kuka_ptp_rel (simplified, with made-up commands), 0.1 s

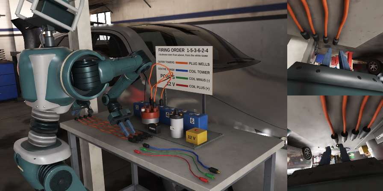R joints 95 -10 -130 94 100 -94 6, 336 -84 870, 2 -72 -70, 100 3 0, 27. L joints 90 65 -128 119 48 -99 -26, 333 450 872, -1 72 -69, -100 0 1, 23. Torso joints 422. Base. Camera -446 -1093 1330, 64 74 -22, 74 -67 -5

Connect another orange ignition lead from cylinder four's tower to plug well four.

R: PTP_REL {A1 -2.63, A2 0.44, A3 0.30, A4 -1.55, A5 -2.20, A6 -0.95, A7 0.53}
L: PTP_REL {A1 -1.53, A2 -1.55, A3 -0.26, A4 -1.66, A5 -0.52, A6 1.29, A7 0.65}
SET_torso({t1 2.5})
